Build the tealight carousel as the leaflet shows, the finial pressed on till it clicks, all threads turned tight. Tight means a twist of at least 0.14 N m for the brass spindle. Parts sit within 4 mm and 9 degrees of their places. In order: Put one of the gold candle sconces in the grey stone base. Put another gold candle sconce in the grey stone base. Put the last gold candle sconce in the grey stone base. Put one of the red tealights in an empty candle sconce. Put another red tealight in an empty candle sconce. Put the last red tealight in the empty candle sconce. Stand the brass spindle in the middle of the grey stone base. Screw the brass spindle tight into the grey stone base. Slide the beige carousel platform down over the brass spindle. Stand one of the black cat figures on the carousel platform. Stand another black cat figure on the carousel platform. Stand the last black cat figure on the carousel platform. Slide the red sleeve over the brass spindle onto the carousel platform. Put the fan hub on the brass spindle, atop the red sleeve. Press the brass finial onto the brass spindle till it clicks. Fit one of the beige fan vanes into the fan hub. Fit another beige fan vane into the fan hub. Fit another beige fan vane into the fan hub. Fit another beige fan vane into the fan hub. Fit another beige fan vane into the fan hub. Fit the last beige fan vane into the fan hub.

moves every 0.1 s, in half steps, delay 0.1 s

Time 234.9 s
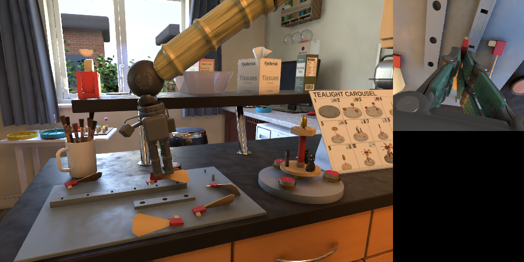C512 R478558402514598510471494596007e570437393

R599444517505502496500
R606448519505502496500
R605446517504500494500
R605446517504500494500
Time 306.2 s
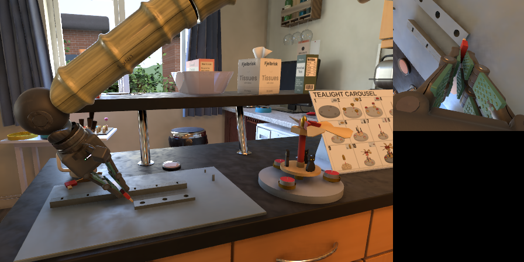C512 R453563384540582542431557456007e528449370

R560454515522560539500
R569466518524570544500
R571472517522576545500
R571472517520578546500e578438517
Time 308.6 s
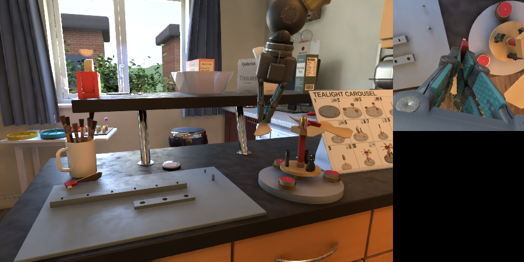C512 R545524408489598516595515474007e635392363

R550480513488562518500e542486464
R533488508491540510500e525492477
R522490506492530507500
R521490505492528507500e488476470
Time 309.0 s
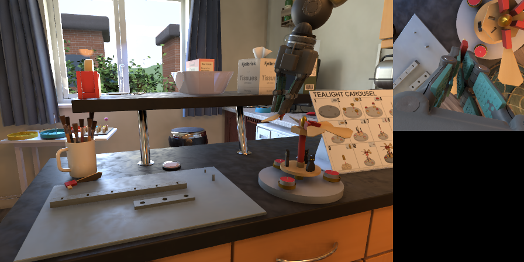C512 R555521411483598514573521435007e647389356

R525492503492528507500e443448447
R526490505492532507500e427444439
R533492508489544511500e434454446
R539502511487546511500e456472464
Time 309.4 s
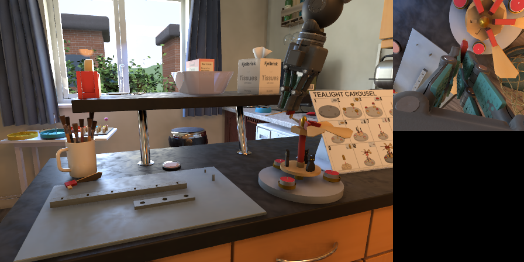C512 R561519412480597512553521418007e639381347

R527518509492528507500e484496498
R510528505496510501500e505512519
R500522500e510512520
R497512497e509508512
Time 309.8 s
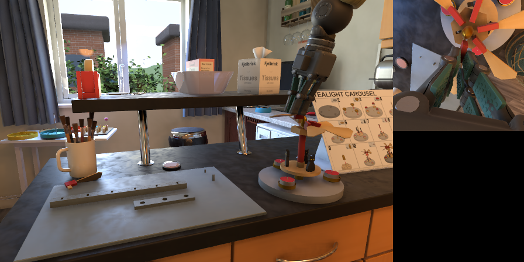C512 R566523414478597510536518409007e634379345

hold
hold
hold
R500502500501498504500
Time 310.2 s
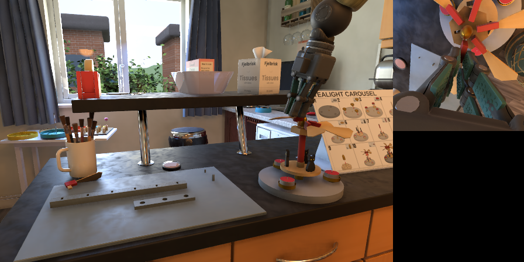C512 R565523413478597510537518409007e635380346

R499504498502496506500e535512512
R501506497e534514515
R502508499e517510511
R499506496
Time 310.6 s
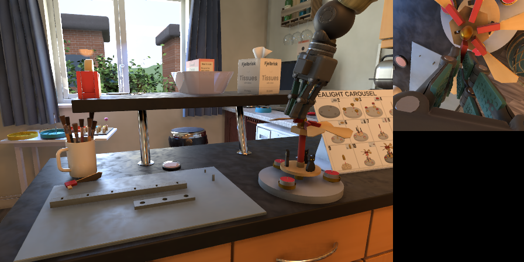C512 R566525413475596511538520410007e640382348

R498502494497500499500
R497500499490500495500e517518521
R497502508480500493500e532536543
R497506514472500489500e532550560
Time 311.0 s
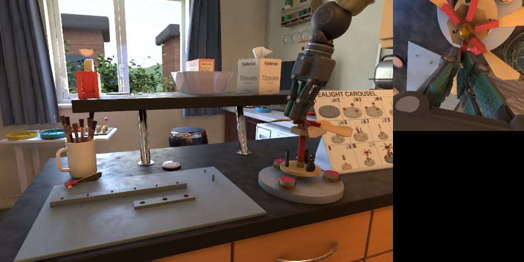C512 R565525413478597506538514409007e642384350

R495508515472498489500e527554564
R495504509483498494500e516536541
R496500501495500498500e504514516
R499496496
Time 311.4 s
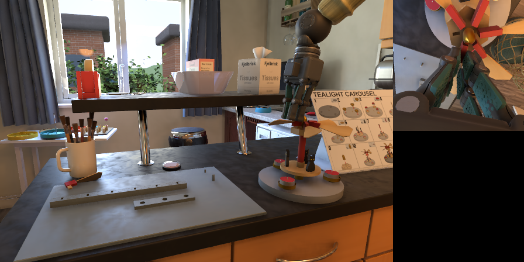C512 R565527416483598490539497408007e648394362

hold
hold
hold
hold
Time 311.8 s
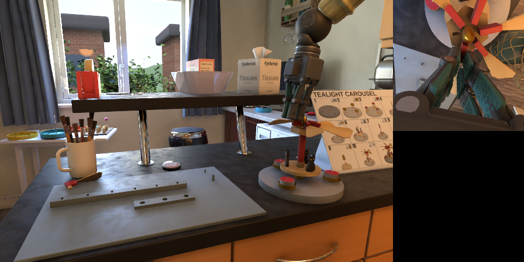C512 R564526415484598490539497408007e648394362

R497500499
hold
hold
hold
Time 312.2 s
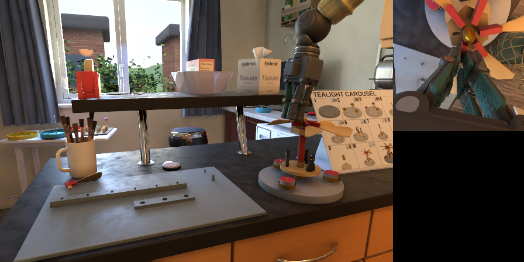C512 R564527415484598490539497408007e647394362

hold
hold
R499504498
R500508500
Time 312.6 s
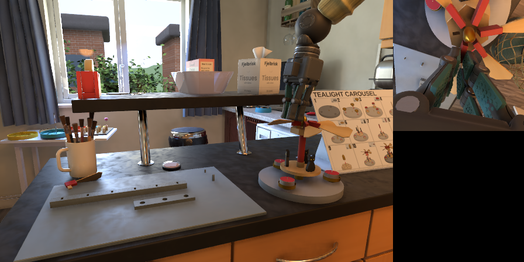C512 R564527415483598490539498408007e648394362

R500508500
R499506498500500500510
R499504498500500500505
hold
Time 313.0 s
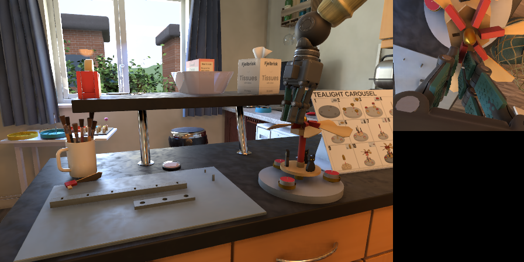C512 R564528415483598490539497408016e647395363

hold
R499496498
R499480498
R496462500500498500500
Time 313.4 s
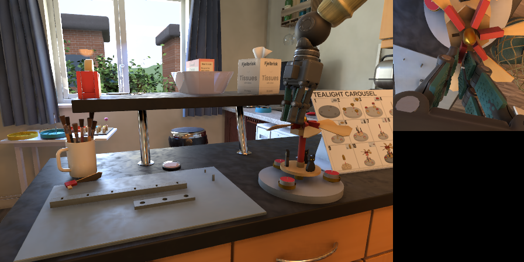C512 R564528415483598490539497408012e647395363

R478454500504486500500
R452460499508470499500
R421490501514452499500
R397520500517436500500
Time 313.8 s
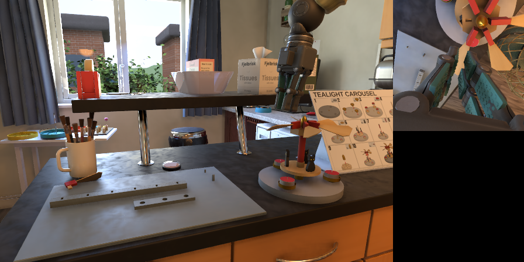C512 R557519416485599492553501415012e647393361

R388534499519430499500
R386534500519428499540
R385532498518426497540
R385532498518426497540e406530541
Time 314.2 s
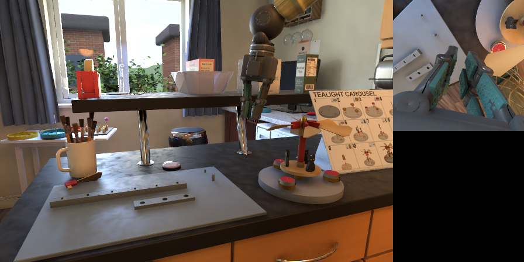C512 R533526416489599498589509455024e631398372

R385534498518426497525e404530533
R385534498517428495500
R387534497517428493500
R388534499514426492500
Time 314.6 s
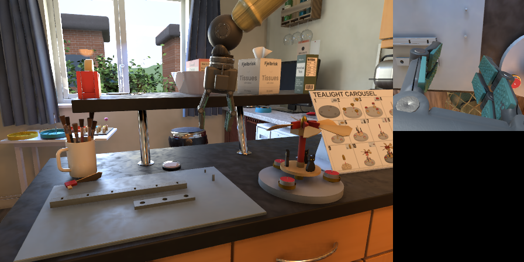C512 R509534416493600505599507509060e609405380

R386534500513426490500
R386534500515428490500
R385534498515428490500e398548508
R387534497513426489500e398552503
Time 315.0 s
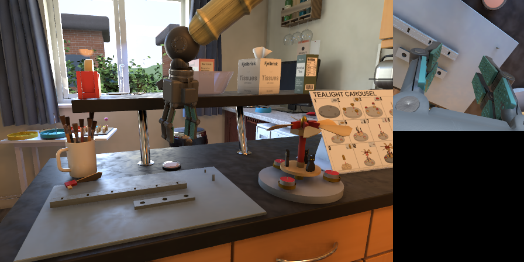C512 R484541416496599511579496561060e587416385

R388534499512426487500
R387534501511428485500
R386534500511428485500
R385536498512428482500
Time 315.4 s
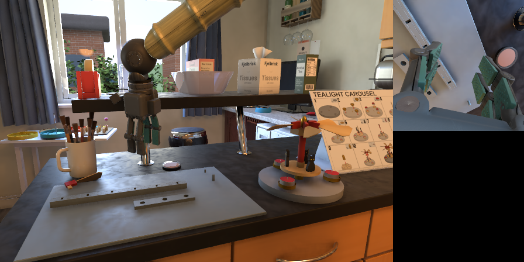C512 R459548416500599517535484593060e565429386

R388534499512428482500
R388534499510428481500
R389534501509430479500
R392534499509432479500e401580455
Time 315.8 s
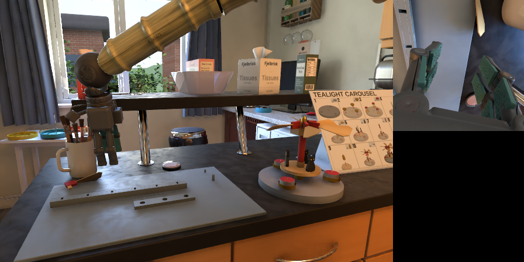C512 R435556415503597523479478595060e543446382

R407528498508442482500
R426520499507452484500
R449514501505466490500
R468510502504480494500
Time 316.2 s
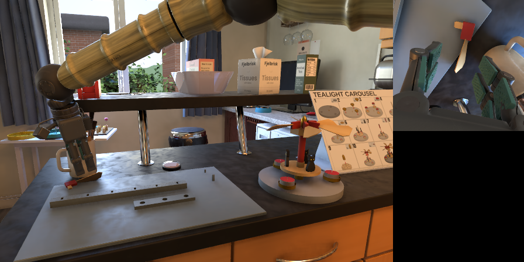C512 R416561415506596528440481578060e524463373

R486504501504490499500
hold
R500498500
hold
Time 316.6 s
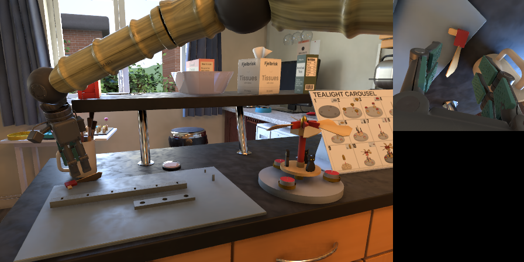C512 R413562415505595530435480573060e521467370

R500502500500500500468
R500512500499500498500
R501526502497500497500
R499536503
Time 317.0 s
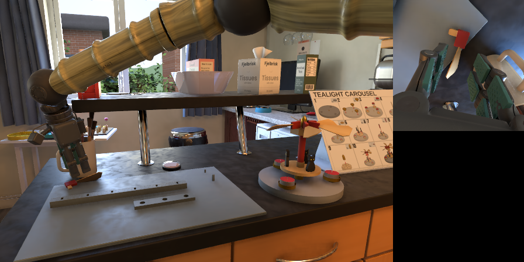C512 R413564415506595529435481574033e520468370

R499536503
R499528503
R499518503
R498510501
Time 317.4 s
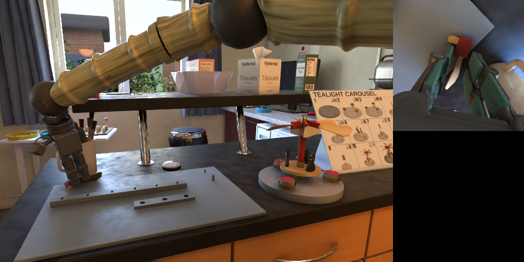C512 R413571416506596528435482574028e519473370

R500504500
hold
R500498500500500500472
hold
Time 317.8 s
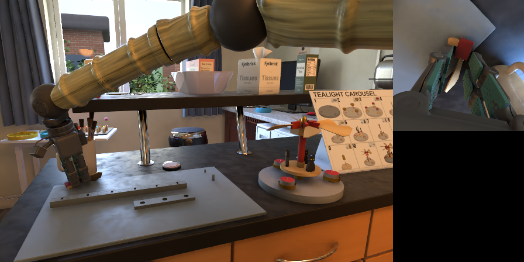C512 R413572416506596529435482574028e518475370

hold
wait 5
R502500499
hold
hold
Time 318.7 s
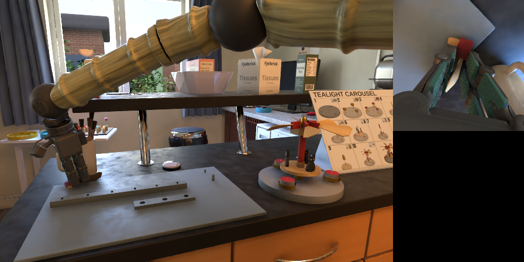C512 R413572416506596529435482574019e518475370

hold
R501480497
R503464497501498502500
R518460486502490510500
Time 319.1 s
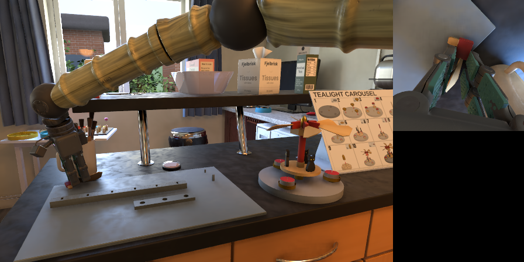C512 R413571416506596529435482574019e519473370

R536470471501484519500
R548476464502480527500e588400549
R555486459503474531500
R559494453506472532500
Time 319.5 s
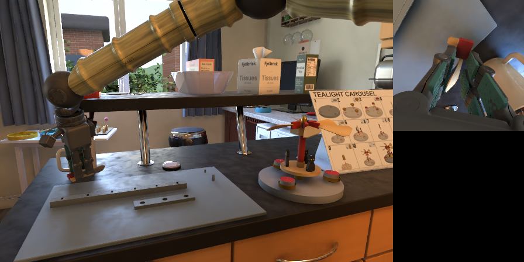C512 R420564411491595531430472566019e532456378

R556498452507474529500
R549498459506478526500
R540500465506482521500e533444491
R538500470507482519500e525448486
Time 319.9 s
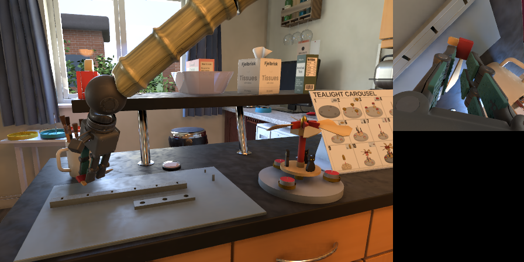C512 R431563402464588532428452550019e548439382

R540500469507482519500
R541500469507484519500e569516550
R542502471510484520500
R541502473511484523500
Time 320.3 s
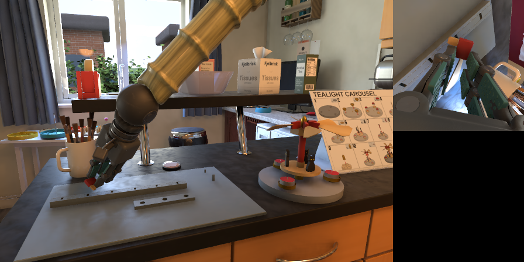C512 R440563395448579532430439538019e558434385

R539500468511484523500
R541508467514484525500
R541518469516486524500
R529528480511490517500
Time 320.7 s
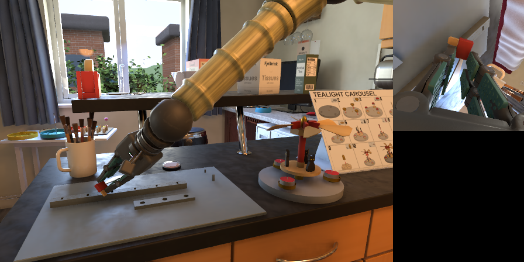C512 R449563388432566531438425524019e577449400

R510534494
R501528497
R499516496501500502510
R500506500501500502506
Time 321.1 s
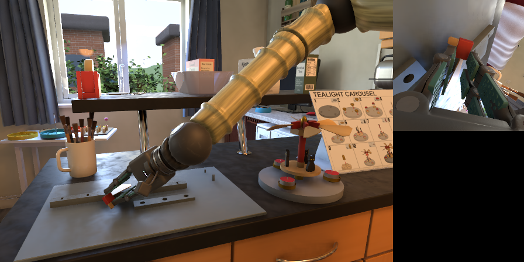C512 R453569386426559531443420517019e583461406

hold
hold
R499498498
R510488494
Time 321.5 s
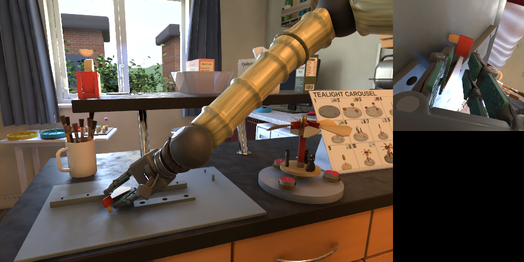C512 R453570386425558531444419517025e583463406

R522474489499500498525
R520468490499500486500e503444486
R510468492497500469500e473406463
R499476492494498462500e442382441
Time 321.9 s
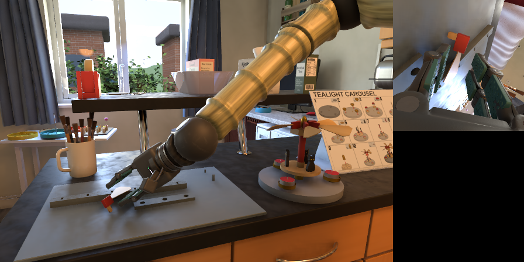C512 R456567385426560531442420517037e585457405

R490486495493498466500
R487492501495500470500
R489496504495500470500
R486496503495500472500
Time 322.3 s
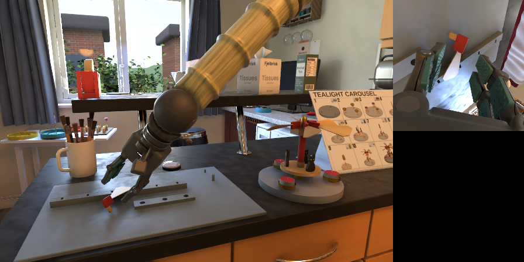C512 R455563384445579527423439520050e572434392

R484494502496500474500e418434412
R484494504496500474500e444468445
R487496505496498474500e474504489
R489498504495498476500e495532521
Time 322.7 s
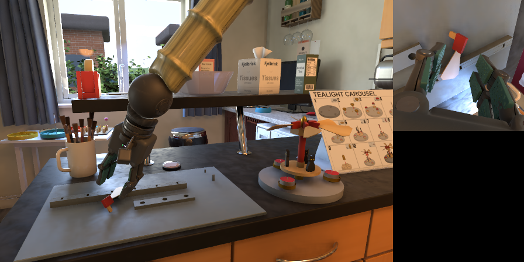C512 R452562385462589524412457521050e556421375

R491500504495500476500e501542530
R488498503495500470500e487546522
R478496504491498454500e457560510
R471496507486496441500e425574495
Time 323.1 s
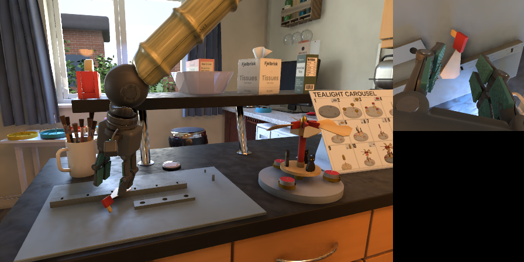C512 R450562385480596519405476521050e554429380

R468498506483496434500
R470496505483496436500
R473496502484496442500
R479494502487496451500
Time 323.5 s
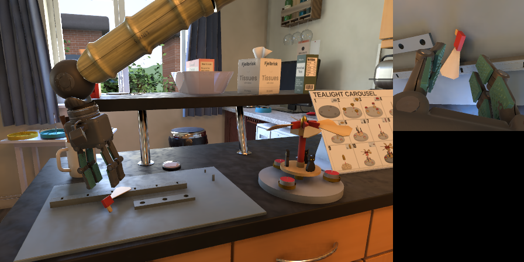C512 R444560387525597507404523518050e535446376

R486496501492498464500
R492498501496498478500
R497500503500500489500
R501500502
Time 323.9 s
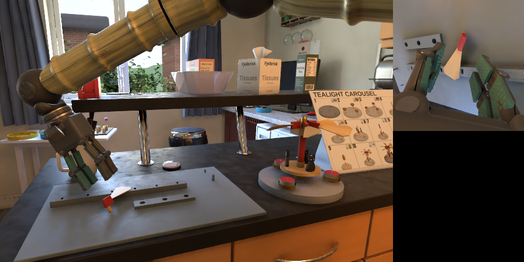C512 R440559387550587499414550512050e521461368

R500502500502500499500
R500500500
R502504499502500499466
R506514498502500495500
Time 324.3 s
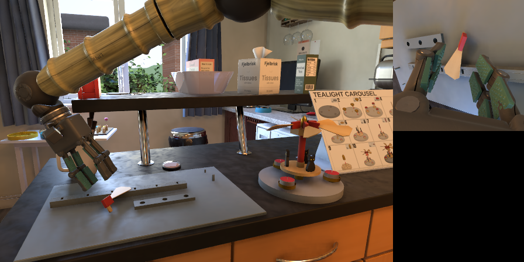C512 R440559387551586500415551513050e519462367

R511528496502502493500
R517534495
R520532496501500497500
R518524497
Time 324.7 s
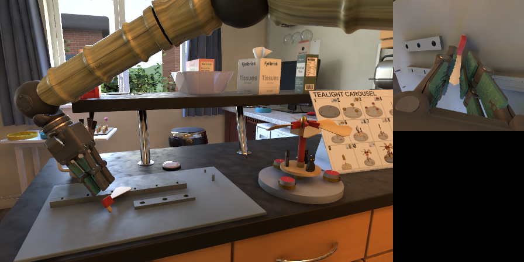C512 R442564386554584500417554514016e519465367

R512518497
hold
hold
R500498500500500500484
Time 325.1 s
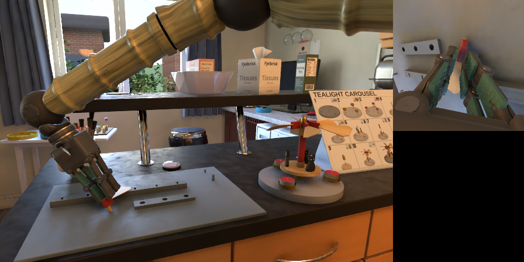C512 R445569386555584501417554514016e520466369

hold
hold
hold
hold
hold
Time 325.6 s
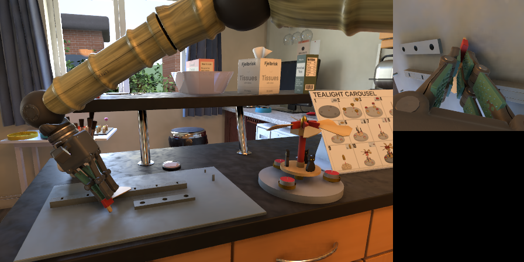C512 R445568386555584501417554514007e520466369

R502480499e499484496
R504460500e510466498
R524438508497494503500e534444517
R551430514495488509500e563420534
